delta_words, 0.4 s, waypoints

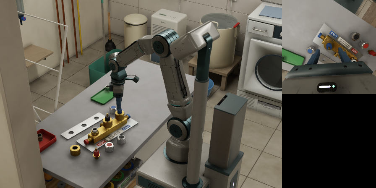R -106 1249 1816, 0 100 -1, -2 -1 -100, 62. Base. Camera 1387, 0 55 84, 100 0 0

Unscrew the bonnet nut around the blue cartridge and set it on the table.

R down 72 tipaway 0 B500500500
